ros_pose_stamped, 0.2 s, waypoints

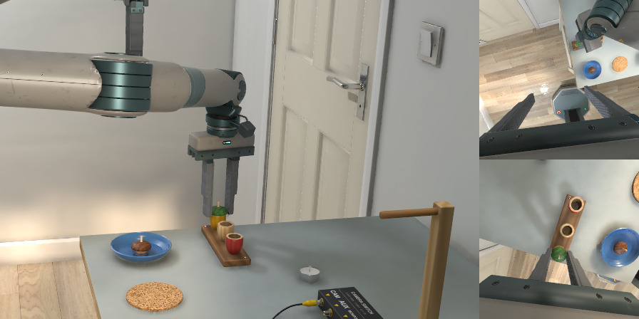R 720 -35 61, 0 0 -100, -96 -27 0, 38. L 551 101 348, 0 0 -100, 0 -100 0, 128. Camera 435 -1560 673, 20 93 -31, 98 -19 5
right_pose: {position: {x: 0.7201, y: -0.0350, z: 0.0608}, orientation: {x: 0.796, y: -0.606, z: -0.001, w: 0.002}}
right_gripper: {position: 0.0379}
left_pose: {position: {x: 0.5510, y: 0.1009, z: 0.3478}, orientation: {x: -1.000, y: 0.000, z: 0.001, w: 0.000}}
left_gripper: {position: 0.1280}

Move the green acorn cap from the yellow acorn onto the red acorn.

right_pose: {position: {x: 0.7202, y: -0.0352, z: 0.0656}, orientation: {x: 0.796, y: -0.606, z: -0.001, w: 0.002}}
right_gripper: {position: 0.0284}
left_pose: {position: {x: 0.5509, y: 0.1007, z: 0.3478}, orientation: {x: -1.000, y: 0.000, z: 0.000, w: 0.000}}
